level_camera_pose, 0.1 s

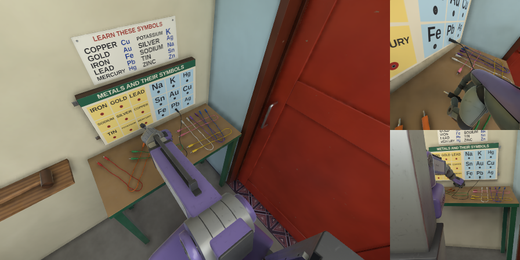R -197 811 652, -32 92 24, 75 9 66, 0, tips 18 37 104, 19 57 103, 7 32 72, -8 29 66, -17 31 57. Base. Camera 855, 0 74 67, 100 0 0
R451703413468592524575509566000t500500500i500500500m500500500r500500500l500500500 B500500500

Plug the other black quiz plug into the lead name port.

R452702411469594517570510570000t500504498i501496498m500500499r500500498l501500501
